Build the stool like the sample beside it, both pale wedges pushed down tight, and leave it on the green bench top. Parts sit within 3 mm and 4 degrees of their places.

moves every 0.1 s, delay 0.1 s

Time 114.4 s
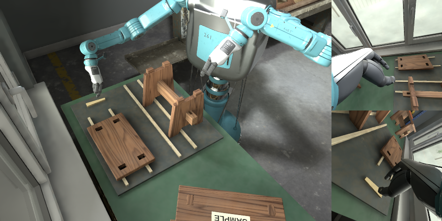C546 R413724496477597488546500411018t515524624i515570625m506544574e462677569 L536637432465590526553496585016t516475624i515432625m506457574e635622437

hold
hold
hold
R500500500 L500500500
hold
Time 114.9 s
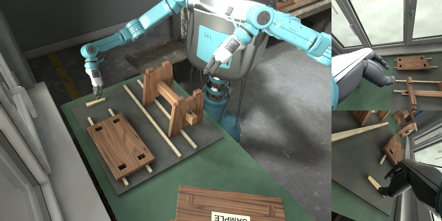C546 R413726496477597488546500411018t515524624i515570625m506544574e462677569 L537635432464589528553495584016t516475624i515432625m506457574e635622437

R500504500
R500512499
R501517500500499500500
R500518500
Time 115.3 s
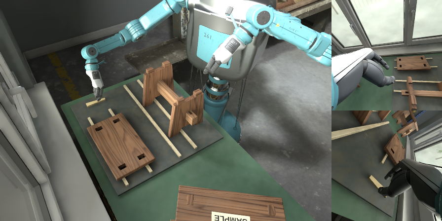C546 R413731496477597488546500411018t515524624i515570625m506544574e462678567 L537635432464589528553495584016t516475624i515432625m506457574e635622437

R500516500
R500513500
R500509500
hold
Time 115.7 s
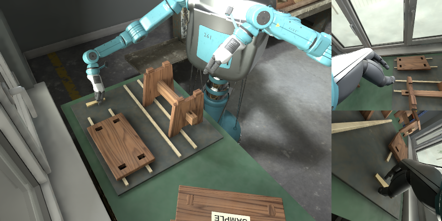C546 R413735496477597488547500412018t515524624i515570625m506544574e463678565 L537635432464589528553495584016t516475624i515432625m506457574e635622437

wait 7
R500504501
Rt499501500
hold
hold
Rt500505500i500495500
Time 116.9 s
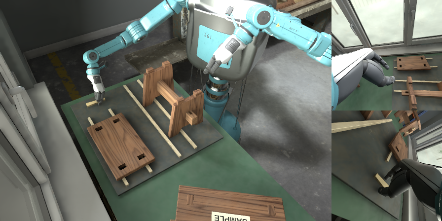C546 R413736496477597488547500411018t515524624i515570625m506544574e463678565 L537635432464589528553495584016t516475624i515432625m506457574e635622437

hold
Rt500505500
R500504500t500506500i501495500
Ri501495500
